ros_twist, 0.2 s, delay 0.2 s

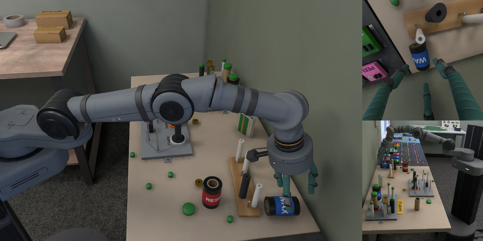R 556 -571 87, 22 -19 -96, 20 97 -15, 78. Base. Camera 11 -723 718, 52 58 -62, 75 -66 0

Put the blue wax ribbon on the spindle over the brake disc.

twist: {linear: {x: 0.000, y: 0.000, z: 0.000}, angular: {x: 0.00, y: 0.00, z: 0.00}}
gripper: {position: 0.078}
cmd_vel: {linear: {x: 0.000, y: 0.000}, angular: {z: 0.00}}
